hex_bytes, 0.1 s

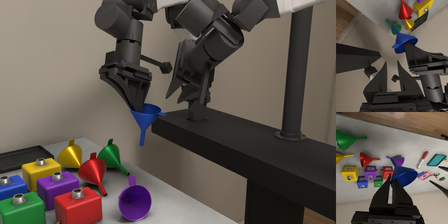R -68 199 764, -8 91 -41, 71 -23 -66, 5. L 15 161 740, -47 55 69, -87 -43 -26, 26. Camera 387, 0 25 97, 100 0 0

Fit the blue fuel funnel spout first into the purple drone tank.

7AE7D97EE80D7DA884FFF7DC762765800800800A5B
